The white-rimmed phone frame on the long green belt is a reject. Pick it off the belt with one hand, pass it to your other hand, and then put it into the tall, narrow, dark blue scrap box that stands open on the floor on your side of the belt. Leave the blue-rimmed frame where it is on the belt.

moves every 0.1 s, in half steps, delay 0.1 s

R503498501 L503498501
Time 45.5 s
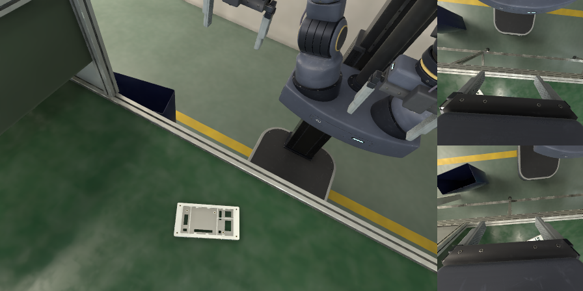C559 R517584365500600500589500454110e565528427 L592591320500600500589500454110e668528340

L489508490497508503500
L464526474495518509500
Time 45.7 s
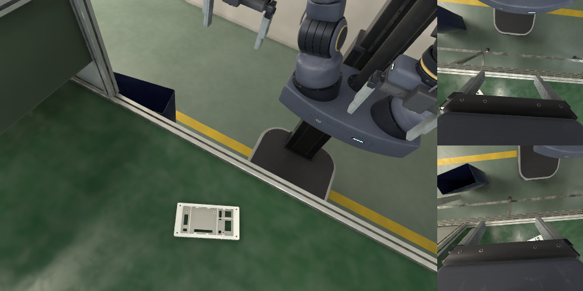C559 R517584365500600500589500454110e565528427 L592591320500600500589500454110e668528340

L445540461492528512500
L436544456491534515500
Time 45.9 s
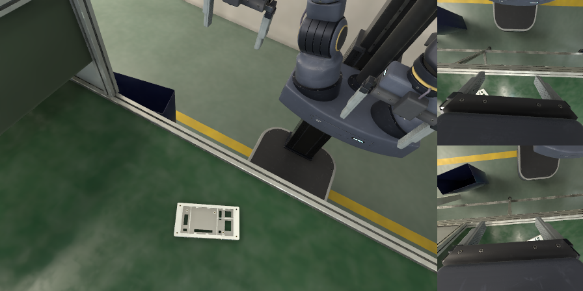C559 R517584365500600500589500454110e565528426 L587595316496600498585502447110e666528339

L433546453490536517500
L430548452490536517500
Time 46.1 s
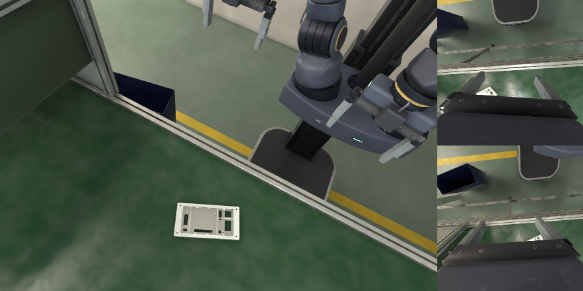C559 R517584365500600500589500454110e565528426 L580600312491600496577504437110e662530336

L430548452490536517500
L430548452490536517500
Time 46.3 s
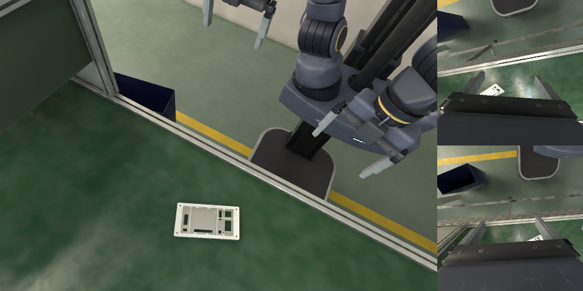C559 R517584365500600500589500454110e565528427 L573605307485599494568506427110e657532333

L433546453490536517500
L431546454490536517500
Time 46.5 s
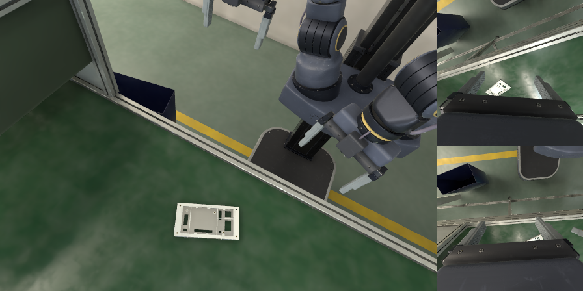C559 R517584365500600500589500454110e565528427 L565610302478597494558507419110e653536329

L431546454490536517500
L431546454489536516500
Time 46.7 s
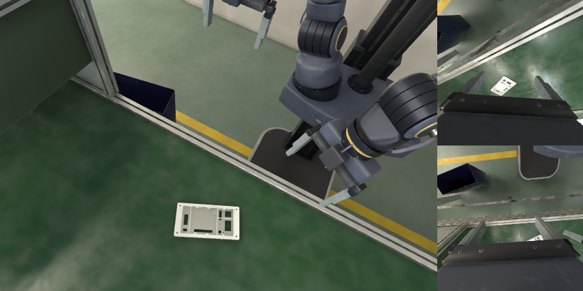C559 R517584365500600500589500454110e565528427 L558615297472596494546508412110e649540324

L431546454488536518500
L431546454490536517500
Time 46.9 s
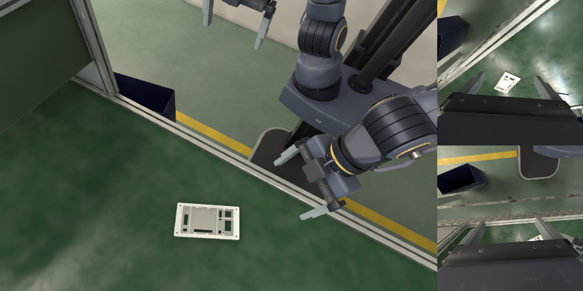C559 R517584365500600500589500454110e565528427 L551620292466594494534507406110e644545320

L431546454490534517500
L431546454490534517500
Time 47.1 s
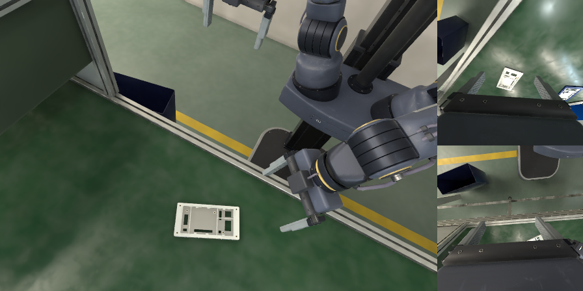C559 R517584365500600500589500454110e565528427 L543625287460592496521505402110e640551315

L439540462489532516500
L450532467492528512500
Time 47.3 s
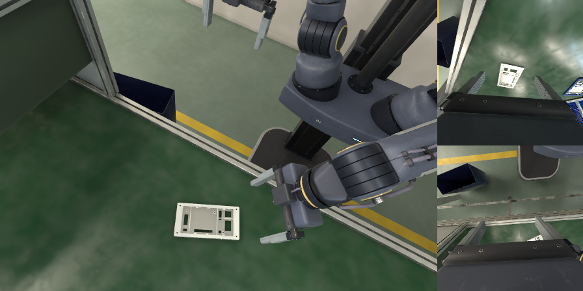C559 R517584365500600500589500454110e565528427 L536630283455589498509503400110e636559311

L467520480495518509500
L488508488
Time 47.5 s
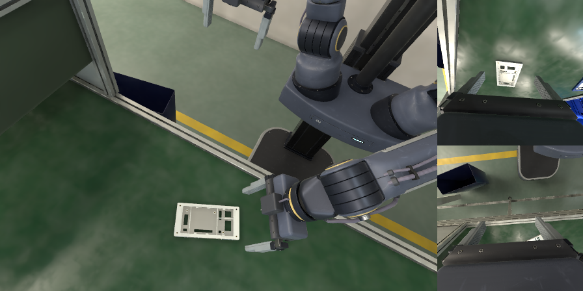C559 R517584365500600500589500454110e565528427 L531633279452588501500501400110e632566308

L499498498
L503498501499500503500
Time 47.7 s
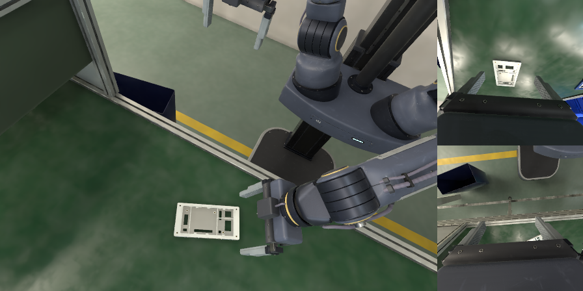C559 R517584365500600500589500454110e565528427 L530634279451587501498500400110e631568307

hold
hold
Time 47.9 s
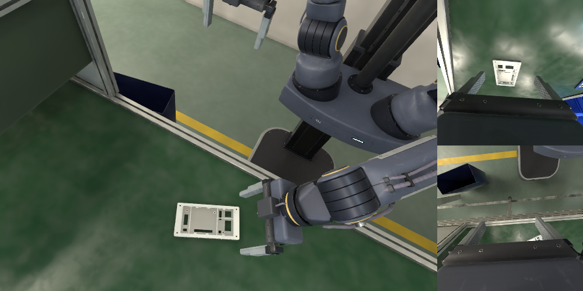C559 R517584365500600500589500454110e565528427 L530634279450587501498500400110e631568307

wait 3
L505496502
hold
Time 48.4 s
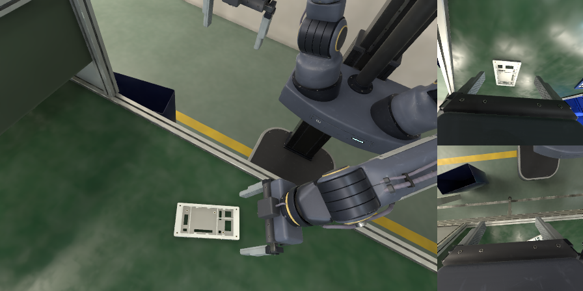C559 R517584365500600500589500454110e565528427 L530634279450587501498500400110e632568307

hold
hold
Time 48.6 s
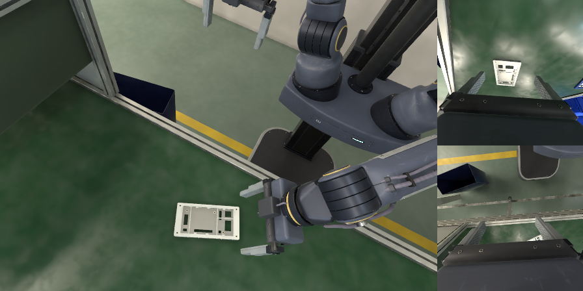C559 R517584365500600500589500454110e565528427 L530634279450586501498500400110e632568307

L482514508500500500488
L461528515
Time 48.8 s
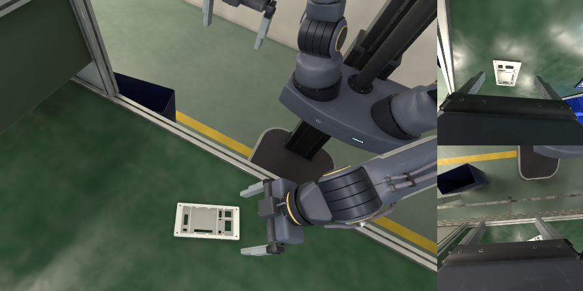C559 R517584365500600500589500454110e565528427 L531634279450587501498500400110e632568307

L457542517
L470544511500500500500
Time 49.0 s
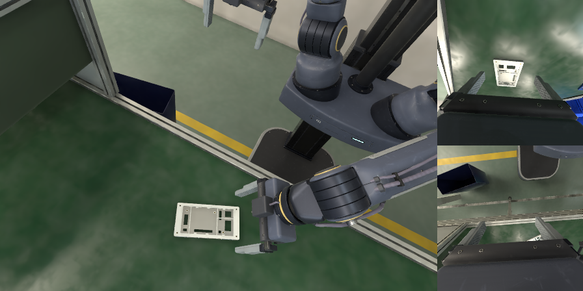C559 R517584365500600500589500454110e565528427 L527637280450587501498500400107e628571308

L487538506
L497530503
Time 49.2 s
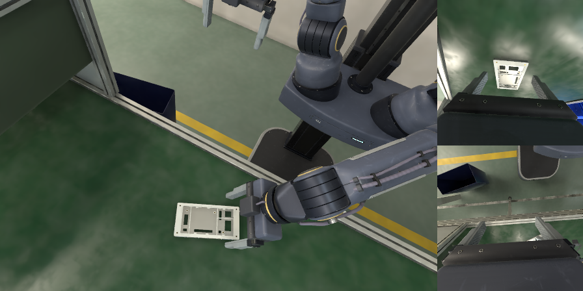C559 R517584365500600500589500454110e565528427 L523641281450587501498500400098e624575309

L500516500
L503506501
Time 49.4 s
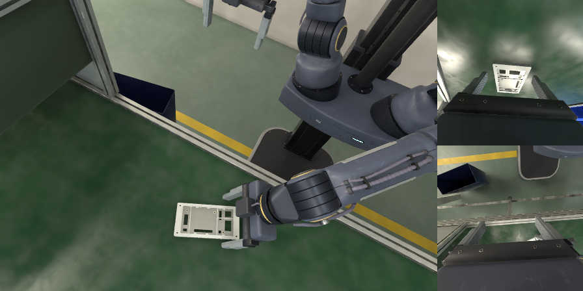C559 R517584365500600500589500454110e565528427 L522645282450587501498500400098e623577308

hold
L503498501500500500460
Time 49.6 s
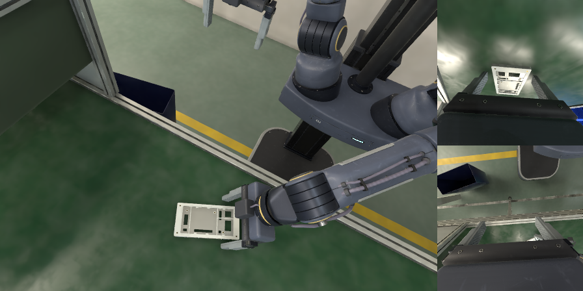C559 R517584365500600500589500454110e565528427 L522646282450587501498500400098e623578308

L503498501500500500460
L503498501500500500460
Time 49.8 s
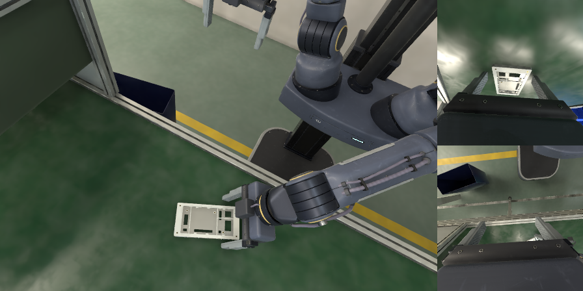C559 R517584365500600500589500454110e565528427 L522646281450587501498500400098e623578308

hold
hold
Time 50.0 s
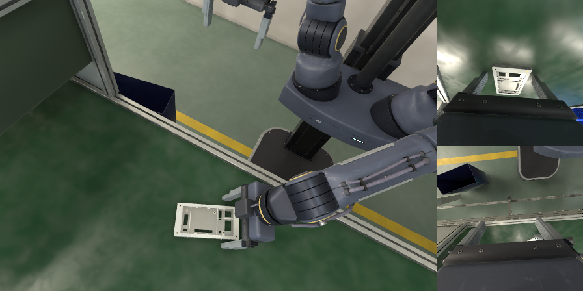C559 R517584365500600500589500454110e565528427 L522646282450587501498500400098e623578308

L503498501500500500460
L503498501500500500490
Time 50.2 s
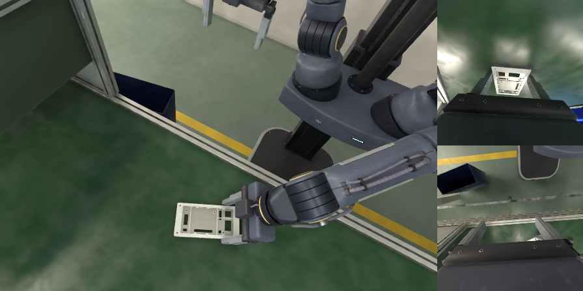C559 R517584365500600500589500454110e565528427 L522646281450587501498500400076e623578308

L503498501500500500490
L503498501500500500490
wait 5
R499508478491504489460 L502482504502504504500
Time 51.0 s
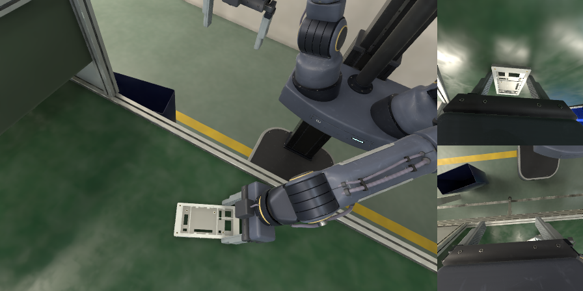C559 R517584365500600500589500454110e565528427 L522646281450587501498500400075e623578308

R496520456482506475460 L502466504503510507500
R493526446480508470460 L502458504503518512500
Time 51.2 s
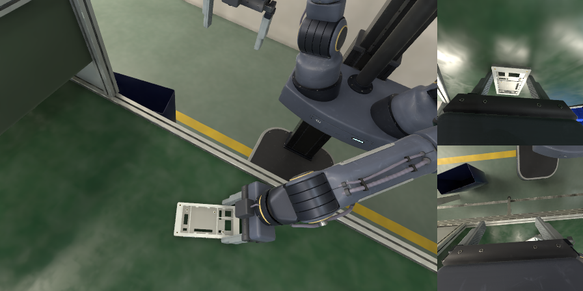C559 R517584363503600498588496453110e564528426 L522645282450586502497501400075e623578308

R493524446478508470500 L503458507505522515500
R494522443477508469460 L507456515508526518500
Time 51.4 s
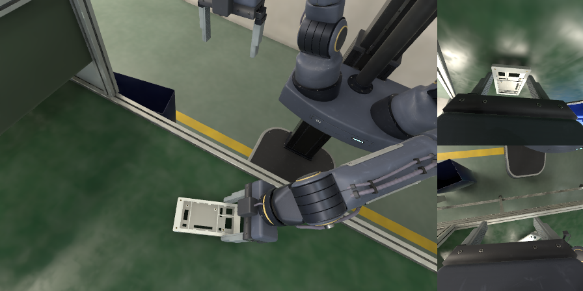C559 R516587357514599491586483452095e561529421 L522641282447585506491501400075e625577307

R493520446477508469460 L510458517508526518500
R493520446478508470500 L511462519508526518500
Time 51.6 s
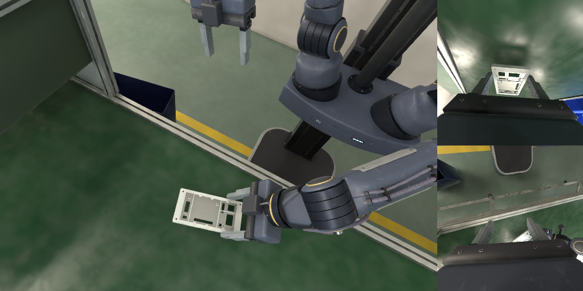C559 R515590351525595482582470451066e557530417 L522637283443581513482503402075e628577304

R491520447478510470500 L514464522506526517500
R491522447477510469500 L516466526506528517500
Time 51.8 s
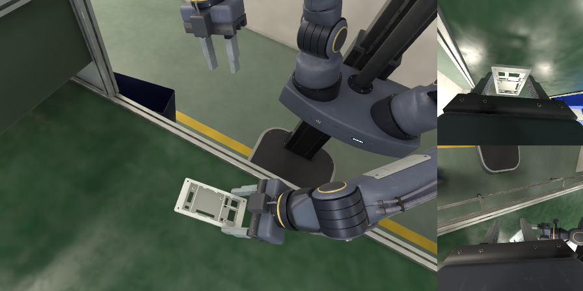C559 R514592346535590474576457452040e552531413 L523633285439577521473504404075e632577301

R491520447477508469500 L517466528508528518500
R492518444478508470500 L519468529508526518500
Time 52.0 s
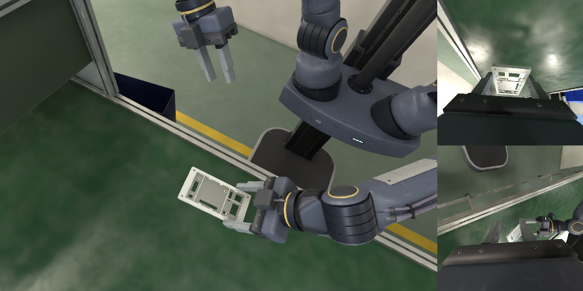C559 R513594340543583466569445453040e548534409 L524629288437572528463504407075e634578299

R492518444478508470500 L521470528508526518500
R491518447478508470500 L521470528507526516500
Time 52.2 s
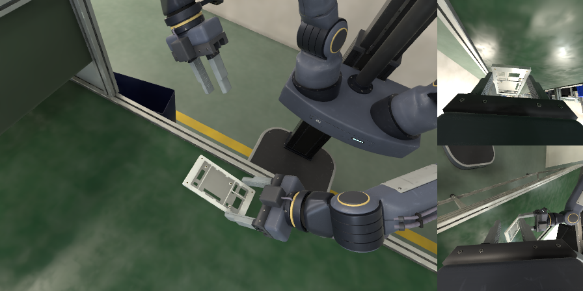C559 R511597334551575458561434456040e543537406 L526626290435567536454504411075e637579297

R490518448477510469500 L521470528507526516500
R490516448477510469500 L522468530508526518500
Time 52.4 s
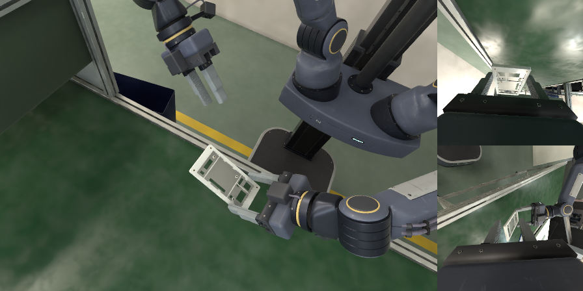C559 R510599328558566452552425460040e538541403 L528623293435562544446503416075e639580295

R491514456480508474500 L520472526507524516500
R495508474489504485500 L514482516505516511500
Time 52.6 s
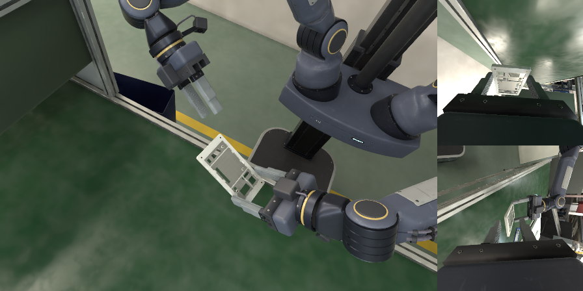C559 R509601323563554444541416465040e533545400 L530620296436557551438501421075e641582294

R500502491496502495500
hold
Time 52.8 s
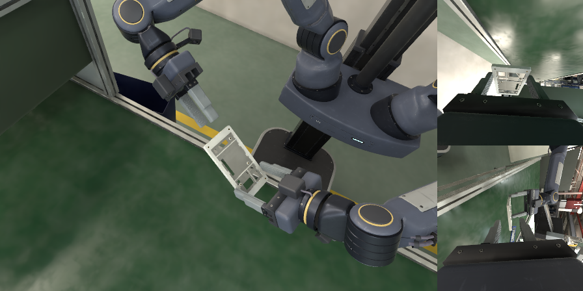C559 R508602319565547441535412468040e530549398 L531618298437553557433500426075e642583293

L503498503
R503498501500500500500
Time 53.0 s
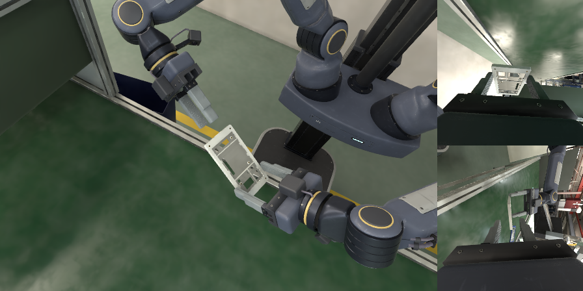C559 R508602319565547441535412469040e530549398 L531618298437553557433500426075e641584293

hold
R510504493
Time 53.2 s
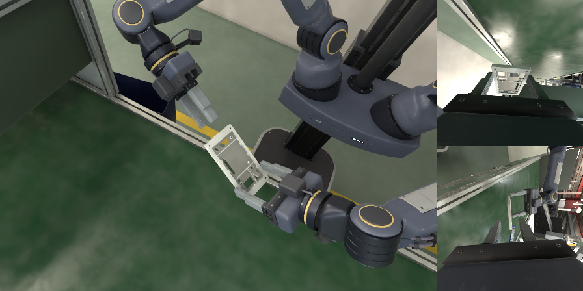C559 R508602319565547441535412468040e530549398 L531618298437553557433500426075e642583293

R525512482
R536520473
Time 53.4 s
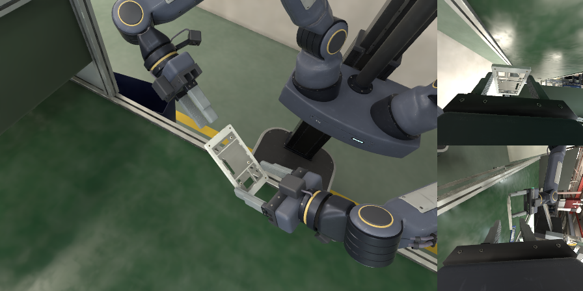C559 R508602319565547441535412468040e530549398 L531618298437553557433500426075e642583293

R541522469502500499500 L504498500
R537522470
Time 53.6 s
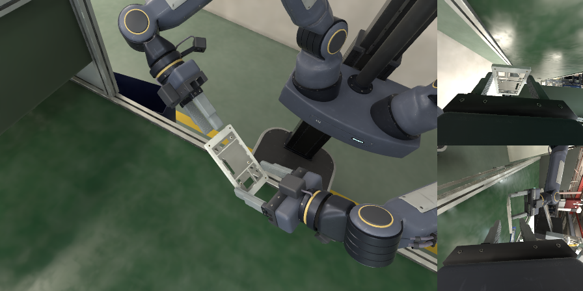C559 R512605316565547441535412468040e530548397 L531618298437553557433500426075e642583293

R531518475500500500500
R519510485
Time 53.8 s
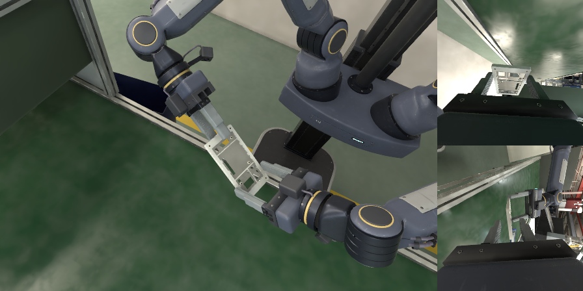C559 R515607312566547441534412468040e530548396 L531618298437553557433500426075e642583293

hold
hold
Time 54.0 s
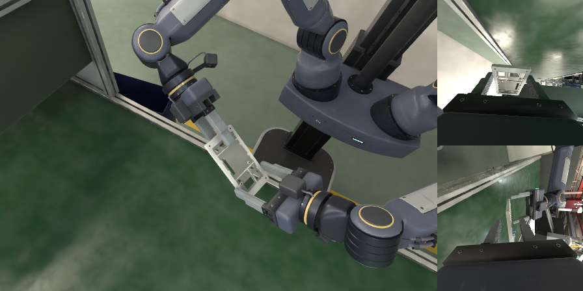C559 R517609311566547441534412468040e531548395 L531618298437553557433500426075e642583293

R503498501
R503498501500500500460
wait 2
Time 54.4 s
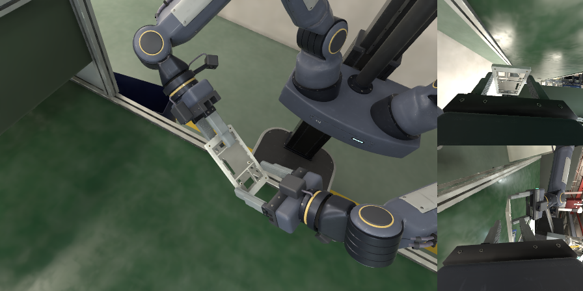C559 R517609310566547441534412468040e531549395 L531618298437553557433500426075e642583293

hold
hold
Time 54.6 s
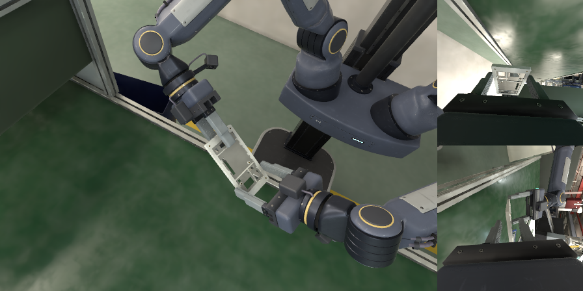C559 R517609310566547441534412468030e531549395 L531618298437553557433500426075e642583293

hold
hold
